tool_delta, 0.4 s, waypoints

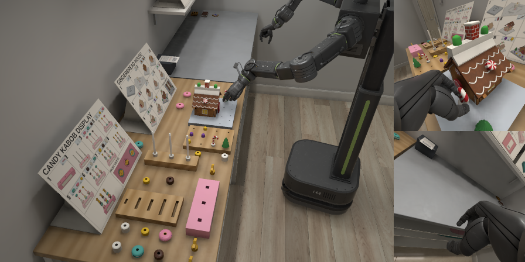R 398 806 1896, 0 100 0, -78 0 62, 20, tips 13 17 105, 13 62 106, 5 36 62, -8 34 56, -18 33 50. L 132 901 1413, -43 87 25, 48 -1 88, 5, tips 14 -27 104, 13 -52 105, 6 -38 53, -8 -36 47, -18 -35 43. Base. Camera 969, -1 62 79, 100 1 0

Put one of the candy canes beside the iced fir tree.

R500500500500500500501t500500500m500500500r500500500l499500500 L495496512503500497495t500496498i500505498m500500500r500500500l500500501 B500500500
